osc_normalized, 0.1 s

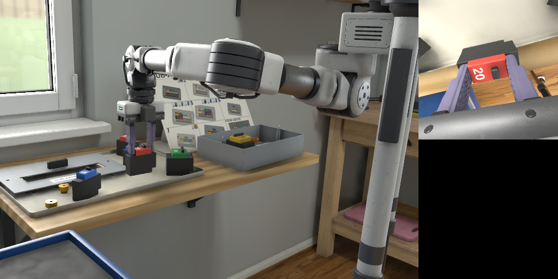R 693 165 111, 1 0 -100, -41 -91 -1, 43. Base. Camera 58 1035 407, 44 -87 -24, -89 -46 4

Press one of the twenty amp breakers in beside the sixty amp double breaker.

[-0.020, -0.073, 0.135, 0.002, -0.062, 0.079, 0.40, 0.000, 0.000, 0.000]
